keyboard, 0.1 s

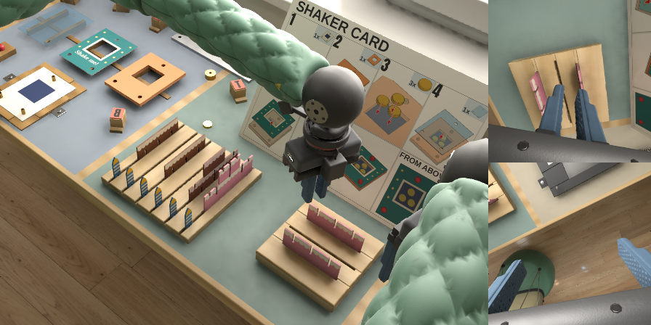R 238 620 364, 0 100 0, 61 0 -79, 110. L 154 784 671, 0 100 1, 90 -1 43, 15. Camera 903, 4 73 68, 100 -5 0

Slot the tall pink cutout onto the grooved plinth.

L> a9 w5 e4
